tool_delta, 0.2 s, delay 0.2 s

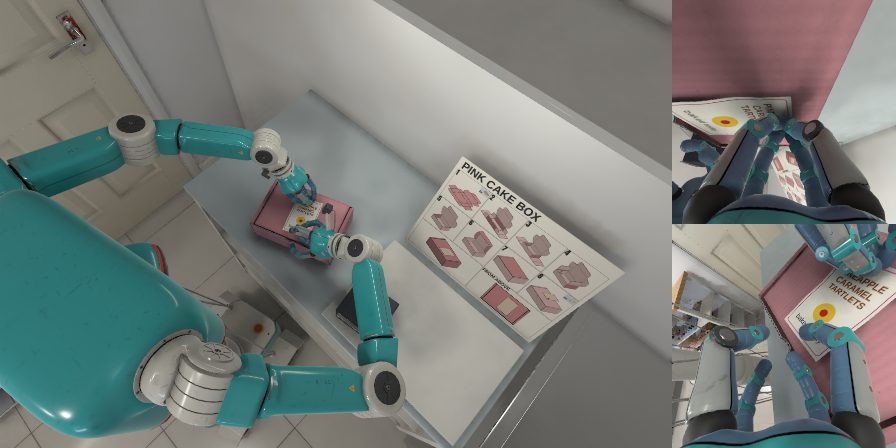R -93 930 388, -75 54 39, 50 84 -20, 27, tips 0 -29 123, 29 0 123, 0 12 122, -28 0 123. L -72 948 507, 44 87 -21, -25 34 91, 0, tips 0 4 124, 6 0 124, 0 -6 123, -7 0 124. Base. Camera 1886, 0 91 42, 100 0 0

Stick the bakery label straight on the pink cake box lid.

R501490475500500500529t500490500i510500500m500526502r490500500 L503507507499501501500t500484491i476500484m500520487r521500486 B500500500
